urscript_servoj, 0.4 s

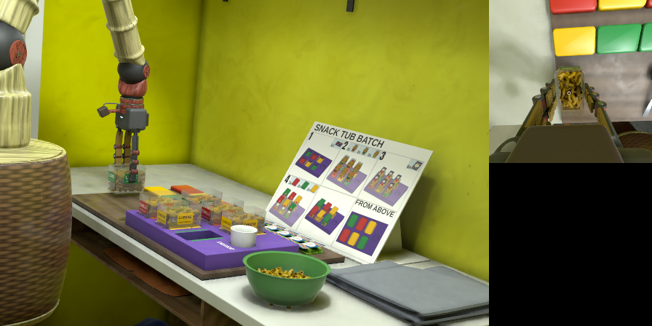R joints -35 28 33 85 0 32 35, 517 343 859, 1 1 -100, 0 -100 -1, 52. Torso joints 262. Base. Camera -464 -1613 1314, 56 81 -18, 83 -56 9
servoj([-0.6113, 0.4871, 0.5782, 1.4915, 0.0073, 0.5616, 0.6031])
rq_move(155)
set_torso([0.262])
set_base([0.000, 0.000, 0.0000])

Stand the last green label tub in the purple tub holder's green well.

servoj([-0.5500, 0.3392, 0.5708, 1.6005, 0.0098, 0.6118, 0.5403])
rq_move(176)
